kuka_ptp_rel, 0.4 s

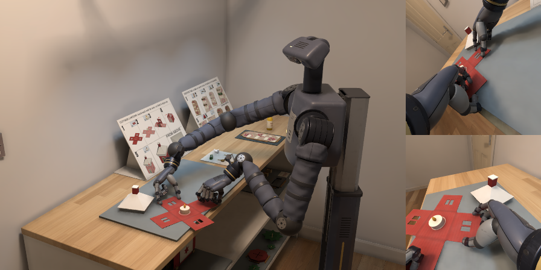R joints 65 16 -81 63 101 -37 12, 598 80 24, -35 54 -76, 86 51 -4, 44, tips 16 7 125, 18 87 126, 6 44 63, -10 42 56, -22 41 51. L joints 12 13 -50 122 -30 -102 61, 441 90 12, 20 10 -98, -90 -37 -22, 18, tips 16 -24 106, 17 -70 107, 6 -43 74, -10 -40 66, -21 -39 60. Torso joints 722. Camera 403 1693 903, 3 -94 -35, -100 -4 0

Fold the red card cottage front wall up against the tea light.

R: PTP_REL {A1 0.01, A2 -0.05, A3 -0.01, A4 -0.06, A5 -0.01, A6 0.00, A7 0.01}
R: GRIP(29.0)
L: PTP_REL {A1 1.08, A2 -1.48, A3 1.23, A4 -1.80, A5 0.17, A6 -0.78, A7 0.19}
L: GRIP(18.3)
